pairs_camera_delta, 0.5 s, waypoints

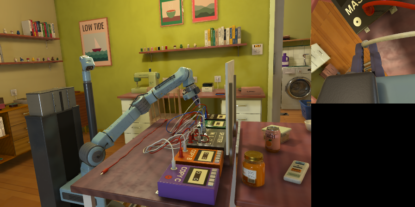R 261 -2 1385, 45 89 4, -70 38 -60, 11. Base. Camera 392, -7 -98 -19

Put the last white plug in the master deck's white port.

position x=+41 y=+6 z=-5 rotation rx=-16.8 ry=-11.1 rz=-4.4 grip=-11
